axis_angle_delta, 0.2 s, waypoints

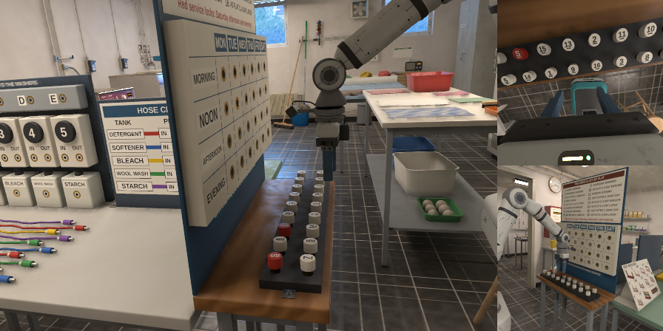R 529 94 980, 0 0 -100, 5 -100 0, 63. Camera 400 917 1249, 36 -89 -28, -93 -36 -7

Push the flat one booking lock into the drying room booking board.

position: 1.6 4.6 -1.3; rotation: 0.19 0.06 0.98 2.6; gripper: 4.4
